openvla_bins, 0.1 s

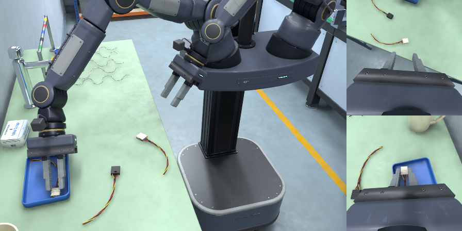R -293 172 796, 10 99 -10, -99 9 -12, 20. L -9 -52 949, -53 82 20, -53 -51 68, 46. Camera 641, 0 -80 -60

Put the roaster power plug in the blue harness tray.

128 128 128 128 128 128 0 128 128 128 128 128 128 107
